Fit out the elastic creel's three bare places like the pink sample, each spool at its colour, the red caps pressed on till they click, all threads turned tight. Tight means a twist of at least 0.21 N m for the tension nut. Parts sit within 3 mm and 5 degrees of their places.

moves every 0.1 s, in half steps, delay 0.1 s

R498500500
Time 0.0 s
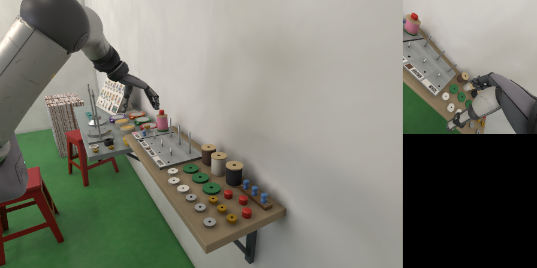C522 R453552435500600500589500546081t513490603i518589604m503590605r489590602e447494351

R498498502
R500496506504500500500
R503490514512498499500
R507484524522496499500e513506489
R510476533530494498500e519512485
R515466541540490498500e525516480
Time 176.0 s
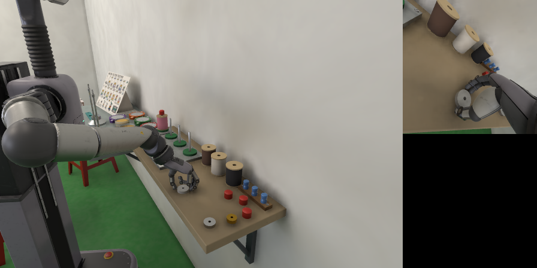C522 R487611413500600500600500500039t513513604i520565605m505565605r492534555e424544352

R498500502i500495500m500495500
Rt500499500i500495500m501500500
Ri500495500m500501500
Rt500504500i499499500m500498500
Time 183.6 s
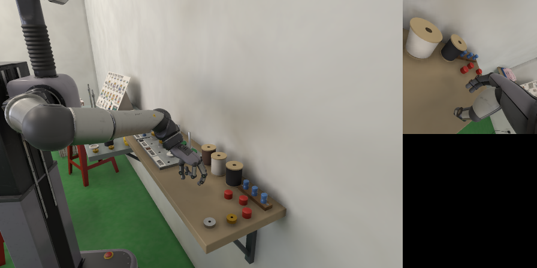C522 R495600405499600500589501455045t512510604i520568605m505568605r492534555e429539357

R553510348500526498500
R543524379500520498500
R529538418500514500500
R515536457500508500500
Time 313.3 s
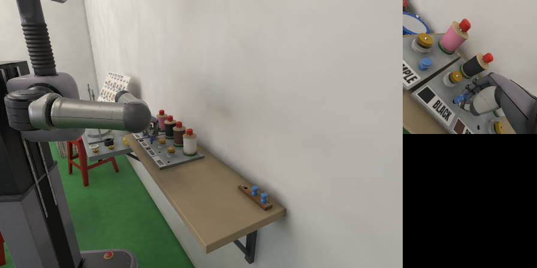C522 R446601498502600498587499549011t513526605i520549605m505550606r491536547e454553417

R498516500
R498514500
hold
hold
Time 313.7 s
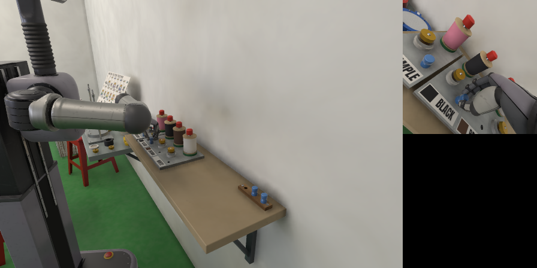C522 R446604498502600498587499549011t513526605i520549605m505550606r491536547e454554417

hold
hold
hold
Rt500506498i500497499m500497498
Rt500501500i500500501m500499500
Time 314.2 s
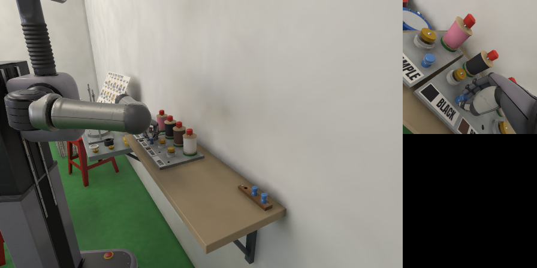C522 R445604498502600498587499549011t513526605i520549605m505550606r491536547e454554417

R500498502t500498500i500502500m500502500
R500494502t500497500i500503500m500503500
R500478500t500496500i500504499m500504500
R502454498500502498500t500493500i500509500m500510500r500499502
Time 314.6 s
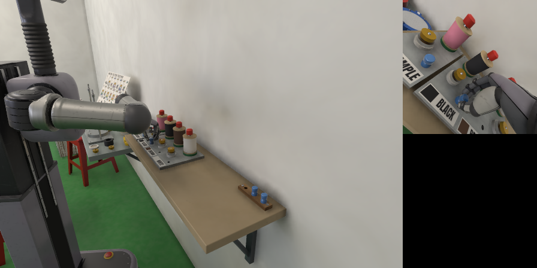C522 R446604498502600498587499549016t513523605i520551606m505552606r491536547e454554417

R513420485500506498500i500509500r500499504e505468482
R530396468500510500500t500496500m500507499r500499504
R556394440500514500500t500499500r501499505
R581408415500518500500r501499504
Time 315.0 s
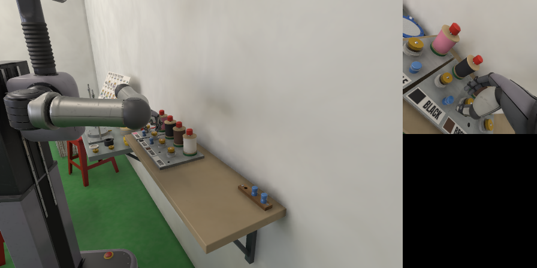C522 R448591495502600498589499546031t513517605i520560606m505561606r491535551e454550415

R598436394500522500500r500499504e491476384
R609462383502524500500e481490381
R613488379500526500500m500499500e475508381
R615504377500526500500r500500501e467510390
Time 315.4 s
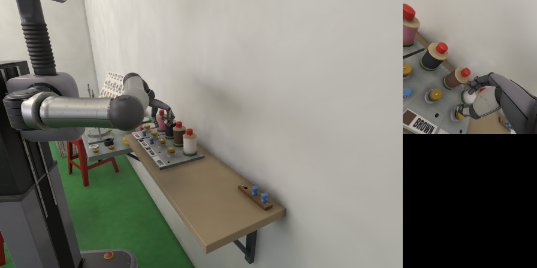C522 R467581476502600499594499534031t513517605i520561606m506562605r491534555e453544393

R615512377500528500500e464512400
R617518377500528500500e463512414
R617518377500530500500e463508424
R617518377500530500500e466508438
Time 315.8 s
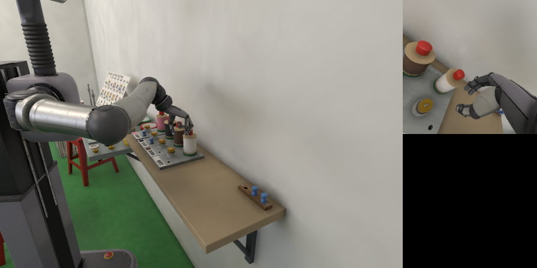C522 R486584456501600499598499519031t513517605i520561606m505561605r491534556e447546378

R615520379502530500500e469510448
R615518379502530500500e476508461
R615520379500530500500e480510471
R615518377500530500500e489508485
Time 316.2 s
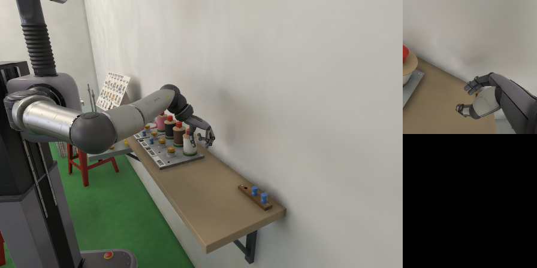C522 R505587437500600500600500502031t513517605i520561606m505561605r491534556e443548371

R615518377500528500500e496506494
R615518377500526498500e504504506
R615520379500524498500e511508517
R615520379500524498500e522506533
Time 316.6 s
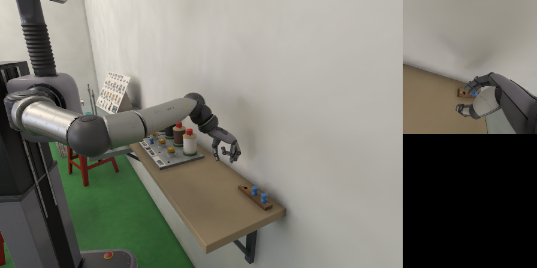C522 R525590417500600500599500487031t513517605i520561606m505561605r491534556e443549371

R613522383500522498500e529512548
R607524389500518498500
R583536413500514498500
R556546440
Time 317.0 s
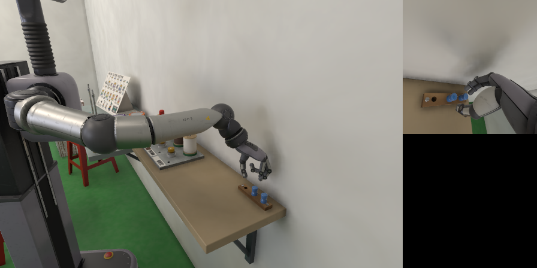C522 R541594400499600501597501477031t513517605i520561606m505561605r491534556e446550377

R528538470498506498500
R511524489
hold
R498502502500500500500
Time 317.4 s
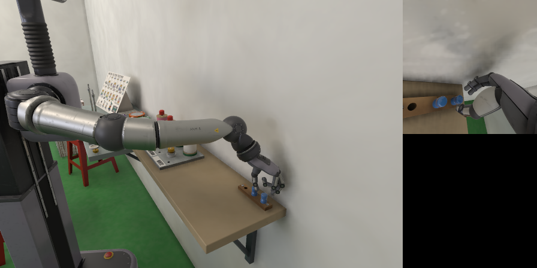C522 R546600394500600500596500474031t513517605i520561606m505561605r491534556e450552385

hold
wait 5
R498496504
hold
hold
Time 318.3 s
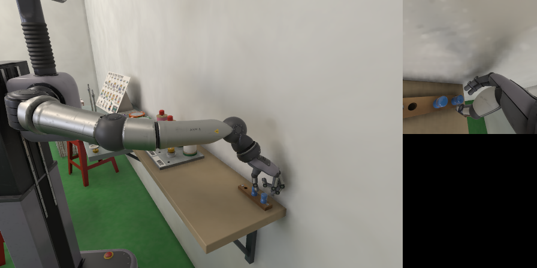C522 R546600395500600500597500474031t513517605i520561606m505561605r491534556e450552385

R496512502t500506500i500494500m500495500
R496526502
R496528502t500506500i500494500m500495500
R498518502t500505500i500494500m500495500
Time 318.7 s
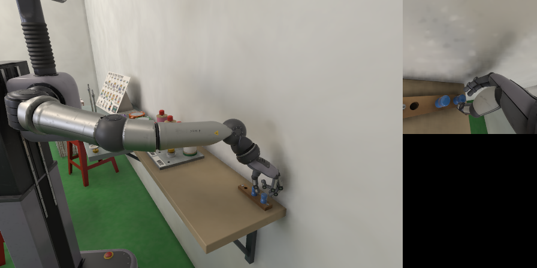C522 R546603395500600500597500474021t513523605i520555606m505556605r491534556e450553385

Rt500505500i500494500m500495500
Rt500505500i500494500m500495500
Rt500505500i499494500m500495500
Rt500504499i499497499m500499499
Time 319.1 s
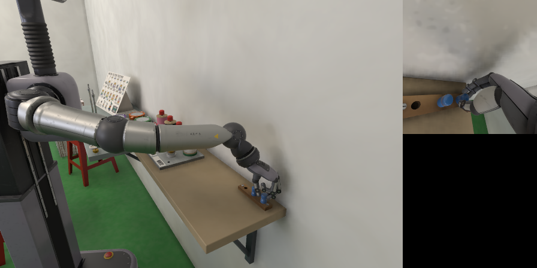C522 R546604395500600500597500474013t513526605i521550606m506552606r491534556e450554386

Rt501509497i499496498m500497498r500500498
Rt501515495i498494497m499495497
R498492502t502516494i498493497m499494497r500500497
R498482502i498491497m499493497
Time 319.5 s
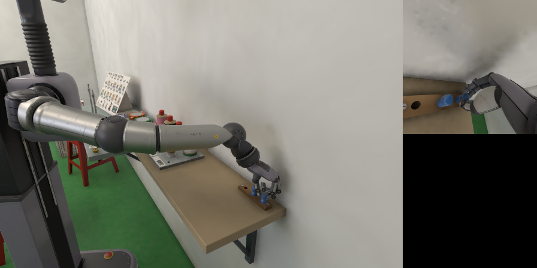C522 R546604395500600500597500474011t513527605i520550606m505552605r491534554e450554386

R498466502t502514495r500500498
R498456502r500500498
R498462502r500500498
hold
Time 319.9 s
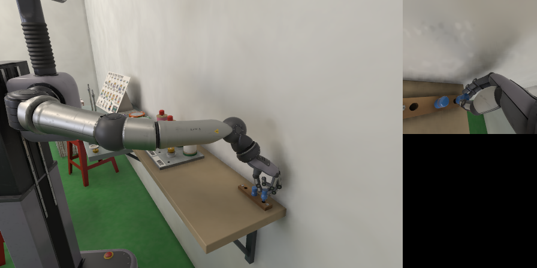C522 R546600395500600500597500474010t513528604i520550606m504552605r491534552e450552385

Rr500500498
hold
hold
R487472511t501514496r500501498
R470450528500496500500e484486463
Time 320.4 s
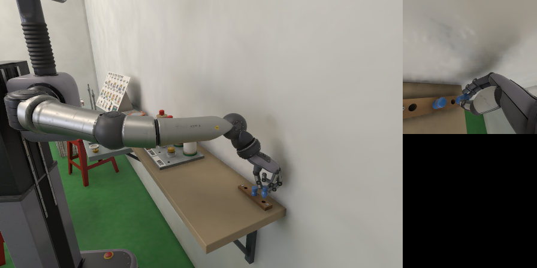C522 R546598395500600500597500474010t513528604i520550606m504551605r491534549e450551385

R437444558500492498500e470486436
R407456588500486500500e461490428
R385472609500484500500r500501499e460498432
R373484618500480500500
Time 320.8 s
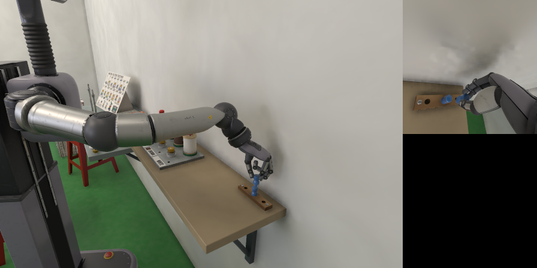C522 R539591402500600500597500477010t512527605i520550606m504551605r491535548e446549377

R369492622500478500500
R367494622500478500500
R367496624500476502500e491502489
R367496624500476502500
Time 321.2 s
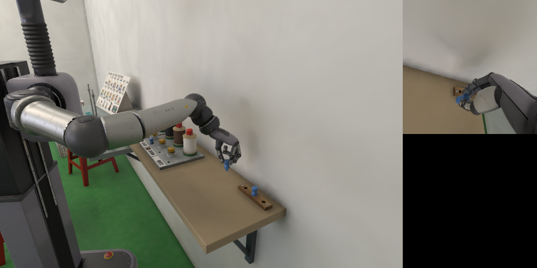C522 R518589421501600500599499489010t512527605i520550606m504551605r491536547e441548369

R367496624500474502500
R369496624500474502500
R369496624500474502500e527502540
R369496624500476502500e533504552
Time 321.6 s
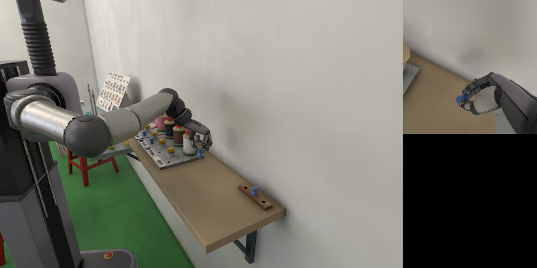C522 R495588442501600500600499504010t512527605i520550606m504551605r491536547e443548372

R369496622500478500500e538504564
R371496622500478500500e541504582
R371506620500480500500
R379520616500482502500
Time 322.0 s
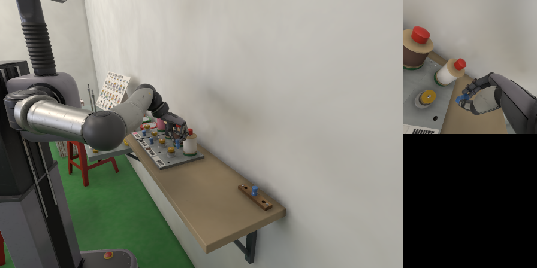C522 R474588462501600500599499517010t512527605i520550606m504551605r491536547e449549384

R404546592500486502500
R434564562500490500500
R464560534500494500500e506536536
R483544515
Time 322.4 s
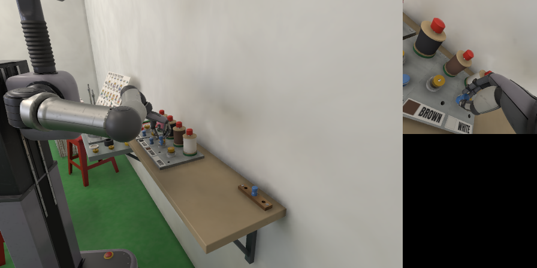C522 R459595476500600500597500524010t512527605i520550606m504551605r491536547e453552396

R494524504
R498512502
hold
hold
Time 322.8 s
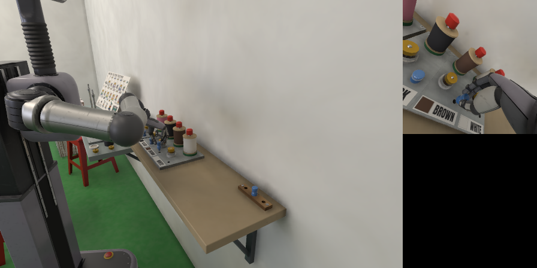C522 R457600477500600500597500525010t512527605i520550606m504551605r491536547e453555397

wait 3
R500500500
hold
hold
R498502498502500500500
R498504498504500502500
R498508498
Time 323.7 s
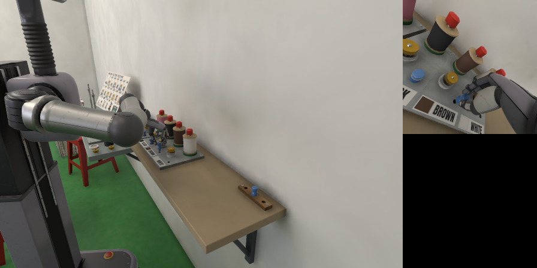C522 R458600476500600500597500525010t512527605i520550606m504551605r491536547e452555396

R498512500
R500516502
R500518502
R500516502t501515495m501494498r500501500
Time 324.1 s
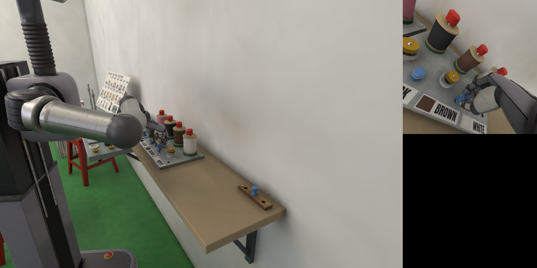C522 R458602476499600502597500525010t512527605i520550606m504551605r491536547e452556395

R498514500
hold
hold
hold
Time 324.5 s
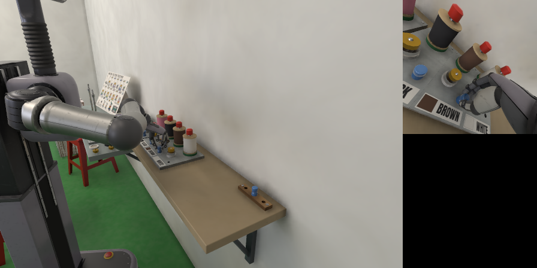C522 R457604476499600502597500525011t512528605i520549606m506552605r491537547e452557395

Rt501511497i499494498m499495499
Rt500504499i500498499m500498499
R500498502t500499500i500501500m500501500
R500494500t500498500i500502500m500502500
R500478500t500497500i500503500m500503500
R508460494t500496500i500504500m500504500
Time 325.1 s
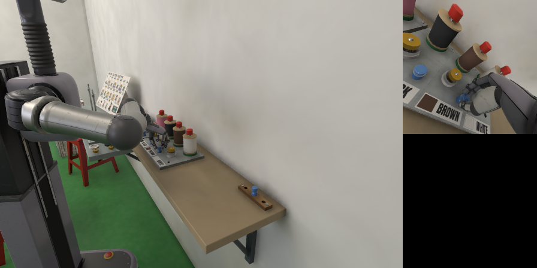C522 R458604476499600502597500525015t511525605i520551606m506554605r491537547e452557395

R532448470500504500500t501492500i500510500m500509500r500499504e494476464
R565446442500508500500m500506500r500498505
R595460416500512500500r500498505
R614476399500514498500i500502500r500498505
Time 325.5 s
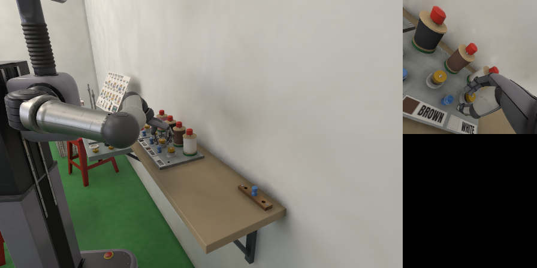C522 R466596469499600502598500522031t512518605i520561606m506561605r491535551e450552387

R621488390500516498500e458492408
R625494386498516500500
R625498386498518500500r500500501
R625500386498520500500
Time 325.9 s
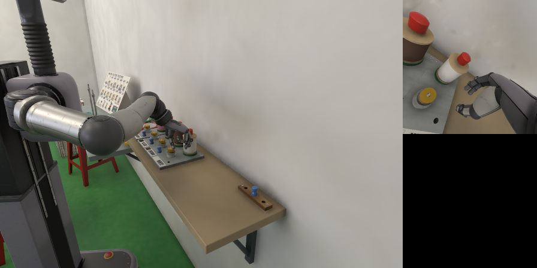C522 R486594451499600501599501513031t512517605i520561606m506561605r491533555e444550374

R625498386498520498500e476496463
R625498386500520498500e482500475
R625496386500520498500e489500485
R625496388498520498500
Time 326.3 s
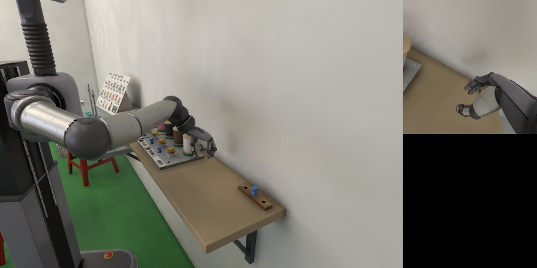C522 R507594433499600501600501502032t512517605i520561606m506561605r491534555e441550369

R625496388498518498500
R625496388498518498500
R623500390498516498500e524504537
R616506395498514498500e527510546
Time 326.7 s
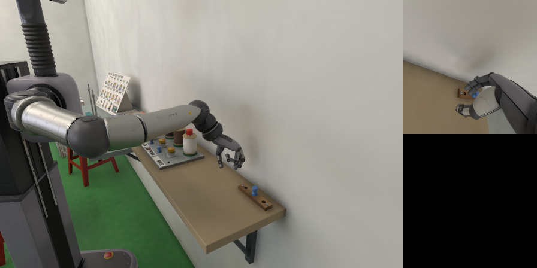C522 R528594415500600500600500492032t512517605i520561606m506561605r491534555e443549372

R591522418500510498500
R561536444
R532534472500504498500
R513524489
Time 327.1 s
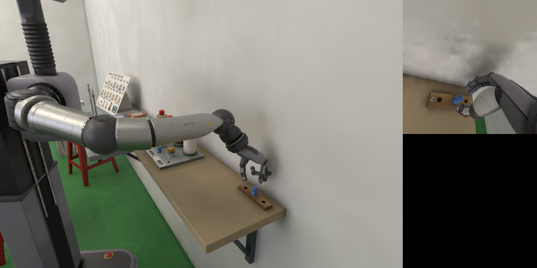C522 R541599403500600501599500487032t512517605i520561606m506561605r491534555e447551379

hold
hold
hold
hold
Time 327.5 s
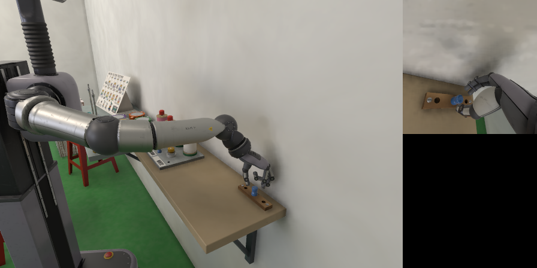C522 R541600403500600500599500486032t512517605i520561606m506561605r491534555e447552379

hold
hold
R496496504
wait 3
R496512502t500505500i500495500m500495500
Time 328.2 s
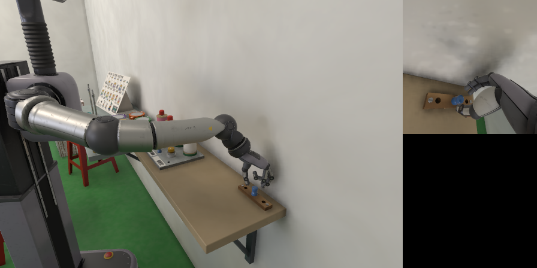C522 R541600403500600500599500487032t512517605i520561606m506561605r491534555e447552379

R496526504t500506500i500494500
R496528504t500506500i500494500m500495500
R498518502t500506500i500494500m500494500
Rt500505500i500494500m500495500
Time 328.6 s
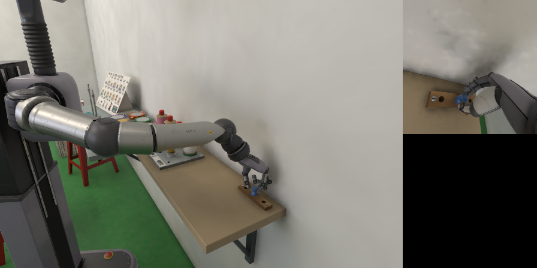C522 R541604404500600500599500487019t512523605i520555606m506555605r491534555e447553380

Rt500505500i500494500m500494500
R498500502t500505500i500493500m500494500
Rt500502499i499498499m500499499
Rt501508497i499496498m499497498
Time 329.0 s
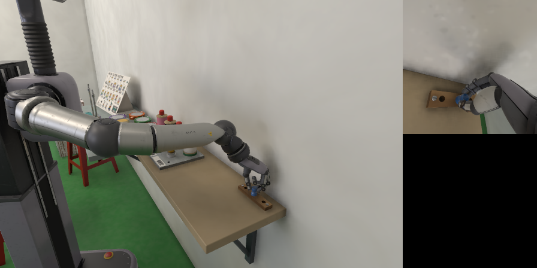C522 R541604403500600500599500486012t512525605i521550606m506551606r491534555e447553380

R498498502t502514495i498495497m499495497r500500498
R498490502
R498480502t501511497m500496498r500500497
R498466502t501510497m500495498
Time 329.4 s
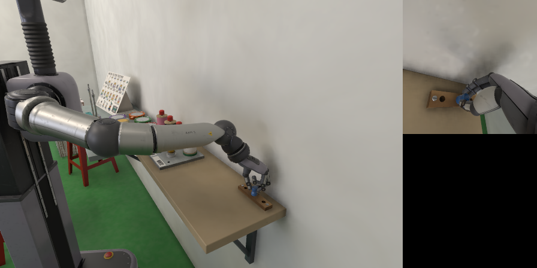C522 R541603404500600500599500487011t513527604i520550605m505551605r491534553e447553379

R498456502r500500498
R498464502r500500498
hold
R498490500r500500498
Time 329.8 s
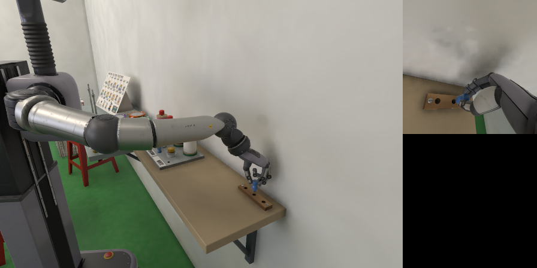C522 R541598404500600500599500487011t513527604i520550605m505551605r491534551e447551379

hold
Rt500510497r500501498
hold
hold
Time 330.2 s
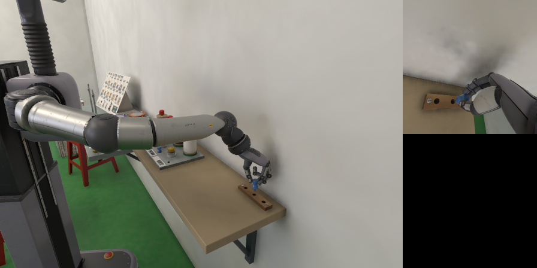C522 R541598403500600500599500487011t512527604i520550605m505551605r491534549e447550379

R487474511
R471454522498498500500i499495499r500501499e487488477
R437448548498496500500e475486457
R406462570
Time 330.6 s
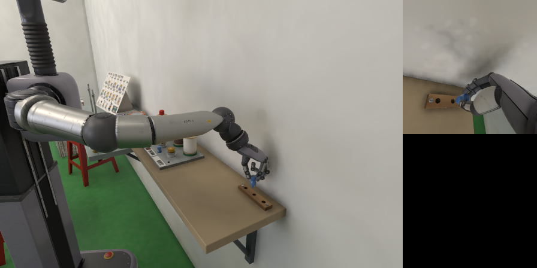C522 R537593406500600500599500487011t512527604i520550606m505551605r491535548e446549376

R381480588500494500500
R370494596500494502500t501511497i499494498r500501499
R366500600500492502500t501513496m500494497e476500467
R364502601500492502500t501514495i499493497m500493497e485506481
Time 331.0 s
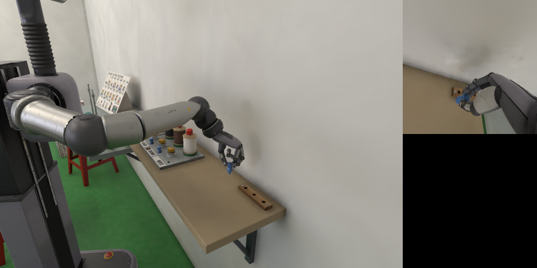C522 R518591420500600500600500491011t512527604i520550606m505551605r491536547e441547368

R364504601500492500500
R364504601500492500500
R364506601500492502500t501514496
R364504601500492502500e520508527
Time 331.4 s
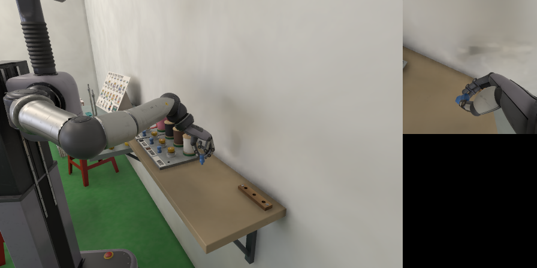C522 R496592436501600500600499495010t512527604i520549605m505551605r491536547e440548368

R366506600500492502500
R372510596
R393526581500494502500
R422540561
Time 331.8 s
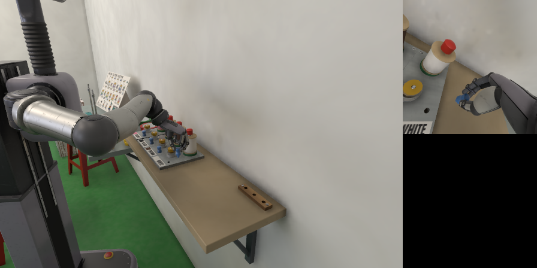C522 R478593449500600500600500498011t512527604i520549605m505551605r491536547e444549373

R454542535
R477532517
R490520507
R496510502
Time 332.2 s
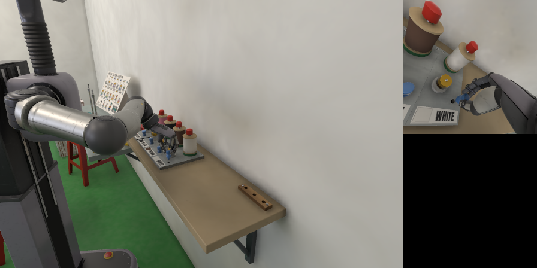C522 R470599455500600500600500500011t512527604i520549605m505551605r491536547e447552379

hold
hold
R500500502
hold
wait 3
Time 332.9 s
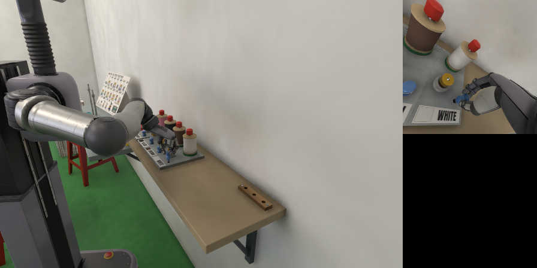C522 R470600455499600500600501500011t512527604i520549605m505551605r491536547e447552379

R500500500
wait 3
Rt502514495
hold
hold
